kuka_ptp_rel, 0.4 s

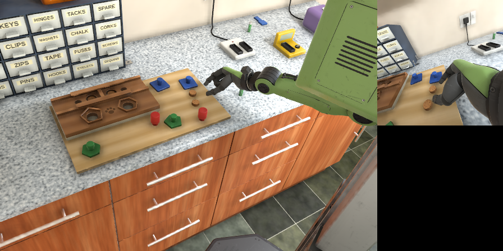R joints -20 11 104 -25 75, 451 -198 973, 57 51 -64, 67 -74 0, 21, tips 15 22 124, 15 73 125, 7 44 74, -10 40 66. Torso joints 927. Base. Camera 13 625 1722, 36 -60 -71, -81 -58 8

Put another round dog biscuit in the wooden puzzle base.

PTP_REL {A1 0.44, A2 -0.22, A3 -0.84, A4 0.40, A5 -0.23}
GRIP(21.1)
